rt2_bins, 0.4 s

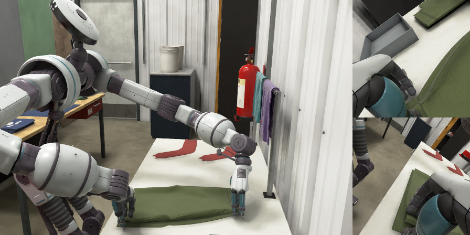R 403 -362 834, 0 12 -99, 0 99 12, 33, tips 21 31 153, 30 84 155, 6 84 155. L 823 -228 830, -1 4 -100, 0 100 4, 33, tips 22 -31 154, 30 -84 155, 6 -85 155. Base. Camera 729 -1372 1502, -13 96 -26, 99 13 0

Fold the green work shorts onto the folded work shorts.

0 127 115 128 109 128 128 185 128 128 128 128 128 128 128 128 128 126 112 127 114 128 128 184 128 128 128 128 128 128 128 128 128 128 128 128
